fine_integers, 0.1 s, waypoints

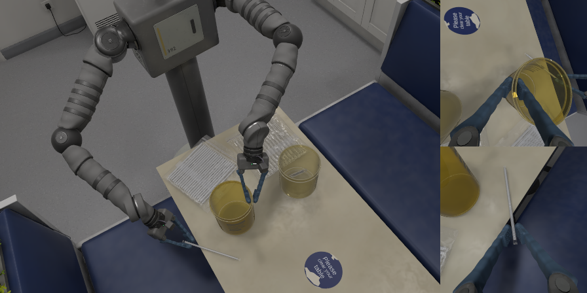R 635 -364 760, 48 36 -80, 60 -80 0, 8. L 681 -108 889, 42 -39 -82, -45 -87 19, 4. Camera 1215 -394 2092, -53 21 -82, 53 84 -13
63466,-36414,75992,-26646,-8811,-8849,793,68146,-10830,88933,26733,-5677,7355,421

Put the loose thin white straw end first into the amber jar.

63447,-36410,76002,-26635,-8831,-8862,887,68090,-10829,88675,26752,-5656,7334,301
